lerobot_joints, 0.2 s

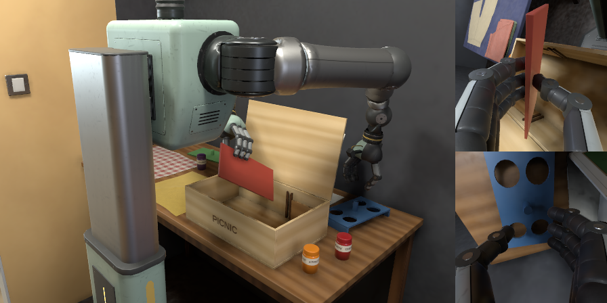R joints 89 26 -112 63 -65 16 49, 644 -209 939, -1 13 -99, 16 98 13, 43, tips 0 -32 145, 23 30 147, 0 30 147, -23 30 147. L joints 78 54 -98 129 -43 22 81, 300 25 1051, -38 -71 -60, -25 70 -67, 1, tips 0 9 143, 23 -9 146, 0 -10 146, -23 -10 146. Torso joints 842. Base. Camera -472 -757 1437, 65 69 -32, 73 -68 0
{"right_j1.pos": 89.1, "right_j2.pos": 26.0, "right_j3.pos": -111.9, "right_j4.pos": 62.6, "right_j5.pos": -65.1, "right_j6.pos": 15.7, "right_j7.pos": 48.8, "right_grip.pos": 34, "right_thumb_x.pos": 0.0, "right_thumb_y.pos": -31.5, "right_thumb_z.pos": 144.9, "right_index_x.pos": 23.0, "right_index_y.pos": 29.6, "right_index_z.pos": 146.8, "right_middle_x.pos": 0.0, "right_middle_y.pos": 29.5, "right_middle_z.pos": 146.8, "right_ring_x.pos": -23.0, "right_ring_y.pos": 29.6, "right_ring_z.pos": 146.8, "left_j1.pos": 78.2, "left_j2.pos": 54.3, "left_j3.pos": -98.1, "left_j4.pos": 128.6, "left_j5.pos": -42.5, "left_j6.pos": 21.8, "left_j7.pos": 80.6, "left_grip.pos": 1, "left_thumb_x.pos": 0.0, "left_thumb_y.pos": 9.5, "left_thumb_z.pos": 142.7, "left_index_x.pos": 23.0, "left_index_y.pos": -9.4, "left_index_z.pos": 145.8, "left_middle_x.pos": 0.0, "left_middle_y.pos": -9.5, "left_middle_z.pos": 145.9, "left_ring_x.pos": -23.0, "left_ring_y.pos": -9.6, "left_ring_z.pos": 145.8, "t1.pos": 841.5, "forward.pos": 0.0, "left.pos": 0.0, "turn_left.pos": 0.0}

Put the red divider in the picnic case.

{"right_j1.pos": 89.0, "right_j2.pos": 25.9, "right_j3.pos": -111.9, "right_j4.pos": 62.4, "right_j5.pos": -65.1, "right_j6.pos": 15.8, "right_j7.pos": 48.6, "right_grip.pos": 35, "right_thumb_x.pos": 0.0, "right_thumb_y.pos": -32.2, "right_thumb_z.pos": 144.9, "right_index_x.pos": 23.0, "right_index_y.pos": 29.9, "right_index_z.pos": 146.9, "right_middle_x.pos": 0.0, "right_middle_y.pos": 29.9, "right_middle_z.pos": 146.9, "right_ring_x.pos": -23.0, "right_ring_y.pos": 29.9, "right_ring_z.pos": 146.9, "left_j1.pos": 84.8, "left_j2.pos": 45.1, "left_j3.pos": -96.1, "left_j4.pos": 132.4, "left_j5.pos": -50.5, "left_j6.pos": 12.6, "left_j7.pos": 91.7, "left_grip.pos": 0, "left_thumb_x.pos": 0.0, "left_thumb_y.pos": 1.4, "left_thumb_z.pos": 139.2, "left_index_x.pos": 23.0, "left_index_y.pos": -3.3, "left_index_z.pos": 142.7, "left_middle_x.pos": 0.0, "left_middle_y.pos": -4.2, "left_middle_z.pos": 144.2, "left_ring_x.pos": -23.0, "left_ring_y.pos": -4.5, "left_ring_z.pos": 143.8, "t1.pos": 841.5, "forward.pos": 0.0, "left.pos": 0.0, "turn_left.pos": 0.0}
